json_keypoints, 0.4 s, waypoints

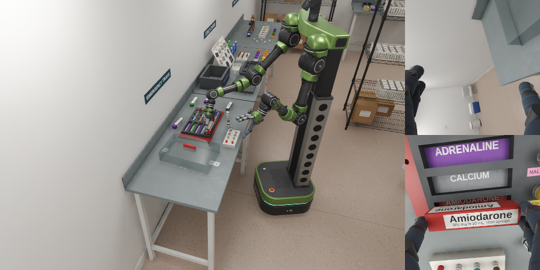R 691 52 77, -1 0 -100, -39 -92 1, 125, tips 0 -71 146, 12 71 147, -12 71 147. L 529 432 317, 86 40 -33, -31 -11 -94, 126, tips 0 75 145, 12 -74 147, -12 -74 147. Base. Camera 852 1838 1364, -5 -79 -61, -100 7 -2
{"right": {"points": [691.4, 52.3, 196.6, 718.7, 118.5, 76.1, 662.6, -15.0, 77.1], "thumb": [0.0, -71.2, 146.1], "index": [11.5, 70.8, 147.0], "middle": [-11.5, 70.7, 146.9]}, "left": {"points": [426.1, 384.4, 355.9, 506.4, 423.8, 247.6, 551.6, 440.2, 385.6], "thumb": [0.0, 75.2, 145.4], "index": [11.5, -74.1, 146.5], "middle": [-11.5, -74.1, 146.5]}, "base": [0.0, 0.0, 0.000]}

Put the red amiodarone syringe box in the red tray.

{"right": {"points": [692.5, 51.9, 191.2, 718.0, 111.8, 71.2, 667.5, -8.3, 71.3], "thumb": [0.0, -61.8, 148.9], "index": [11.5, 64.5, 148.8], "middle": [-11.5, 63.0, 148.8]}, "left": {"points": [425.4, 383.9, 356.3, 505.9, 423.4, 248.1, 550.9, 439.7, 386.1]}}
